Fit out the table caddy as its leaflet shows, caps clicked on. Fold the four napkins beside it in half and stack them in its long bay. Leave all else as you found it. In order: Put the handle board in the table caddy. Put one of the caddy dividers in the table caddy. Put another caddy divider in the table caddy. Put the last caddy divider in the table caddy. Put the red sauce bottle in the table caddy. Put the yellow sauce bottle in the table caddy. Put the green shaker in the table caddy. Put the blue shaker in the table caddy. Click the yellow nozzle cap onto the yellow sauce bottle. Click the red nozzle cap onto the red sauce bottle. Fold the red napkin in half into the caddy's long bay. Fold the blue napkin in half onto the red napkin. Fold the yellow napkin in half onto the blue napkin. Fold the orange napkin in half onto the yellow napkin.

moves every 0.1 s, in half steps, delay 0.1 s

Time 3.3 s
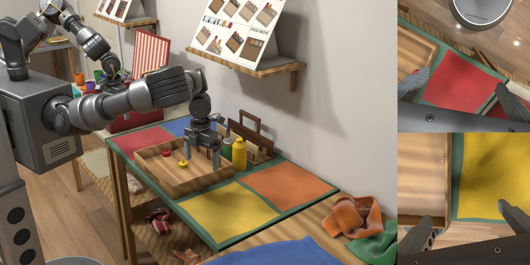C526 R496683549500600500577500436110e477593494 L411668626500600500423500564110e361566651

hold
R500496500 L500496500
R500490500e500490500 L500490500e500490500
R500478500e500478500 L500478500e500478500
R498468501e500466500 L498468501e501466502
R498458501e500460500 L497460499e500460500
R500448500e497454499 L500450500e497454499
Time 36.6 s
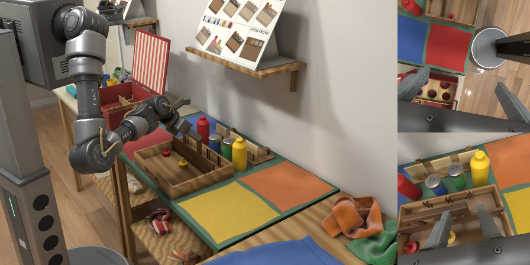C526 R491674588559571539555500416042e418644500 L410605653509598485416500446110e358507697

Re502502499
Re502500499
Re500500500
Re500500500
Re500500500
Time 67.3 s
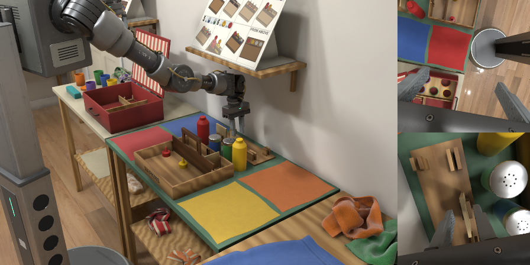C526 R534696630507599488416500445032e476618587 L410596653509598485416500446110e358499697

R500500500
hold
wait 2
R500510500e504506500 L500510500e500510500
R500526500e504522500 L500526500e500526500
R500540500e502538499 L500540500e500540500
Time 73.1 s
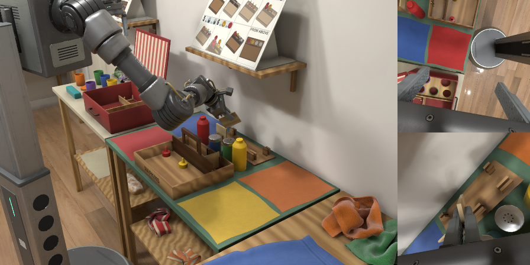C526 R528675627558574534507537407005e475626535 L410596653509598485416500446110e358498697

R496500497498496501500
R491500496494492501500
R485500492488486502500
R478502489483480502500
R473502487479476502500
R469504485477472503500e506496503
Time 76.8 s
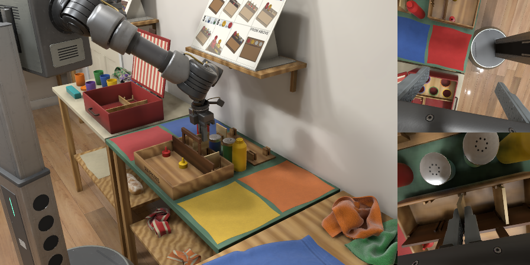C526 R498691609506600504555500417005e494606548 L410596653509598485416500446110e358498697

R497512499503500496500
R497510499503500496500
R499510498504500495500
R497510499503500494500
R499512498
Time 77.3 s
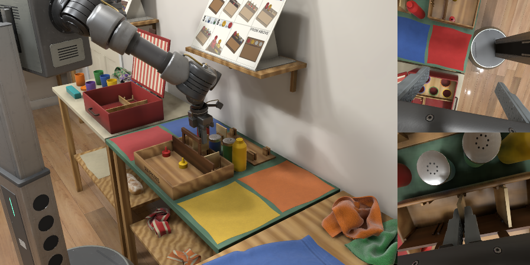C526 R498694609509599507555501417005e493608546 L410596653509598485416500446110e358498697

R500512500501500497500
R499512498
R497512499
R500512500
R500512500
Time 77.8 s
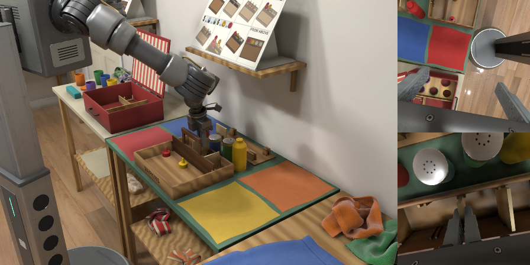C526 R497697609511599507555500417005e492609546 L410596653509598485416500446110e358498697

R500510500
R500510500
R500512500
R500512500
R500512500
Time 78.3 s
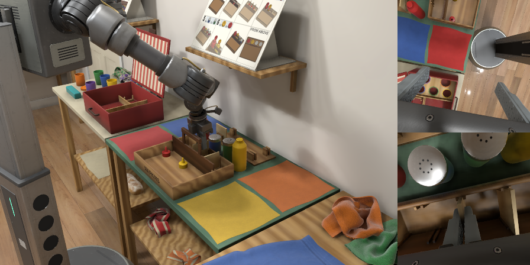C526 R498700609511599508555500417005e491611546 L410596653509598485416500446110e358498697

R500512500
R499512498
R499512498
R500512500
R500512500
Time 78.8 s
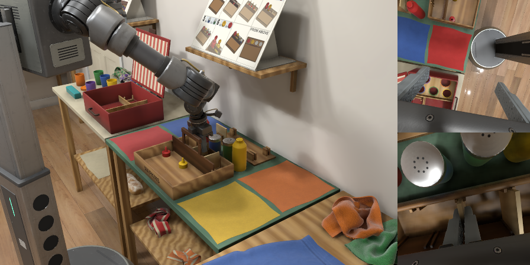C526 R498704609511599508555500417005e490612546 L410596653509598485416500446110e358498697

R500510500
R500508500
R500500500
hold
hold
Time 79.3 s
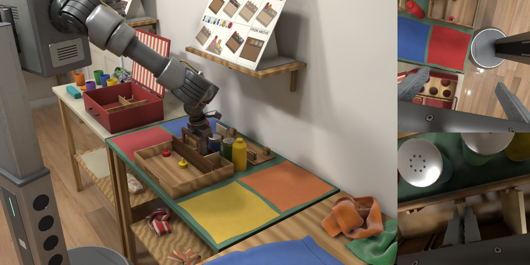C526 R497705609511599508555500417005e490612546 L410596653509598485416500446110e358498697

hold
hold
hold
R500500500500500500519
hold
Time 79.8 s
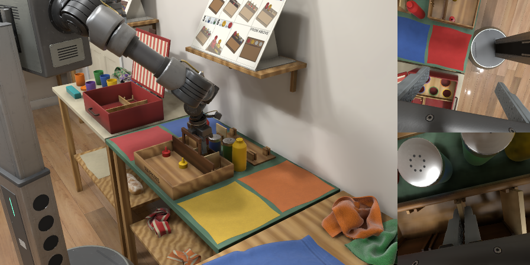C526 R497705609511599508555500417005e490612546 L410596653509598485416500446110e358498697

hold
hold
hold
hold
hold
R503474501500500500504
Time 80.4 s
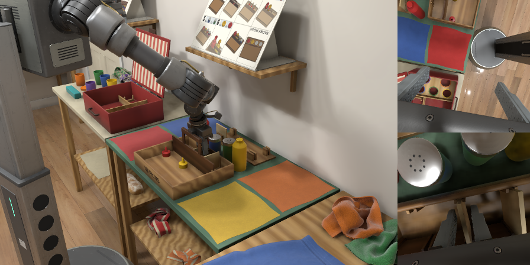C526 R497705609511599508555500417024e490612546 L410596653509598485416500446110e358498697

R504448503500500500508
R505436504
R502442504
R503464501
hold
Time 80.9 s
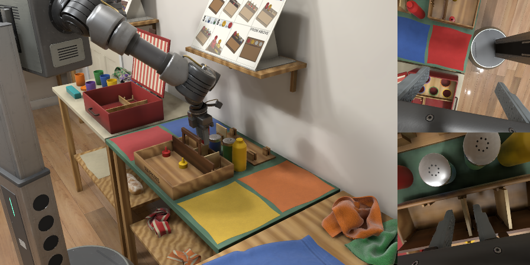C526 R498692610511599508555500417032e494607545 L410596653509598485416500446110e358498697

R500500500
hold
R500498500502500499500
R505498504503498496500
R509496509502494492500
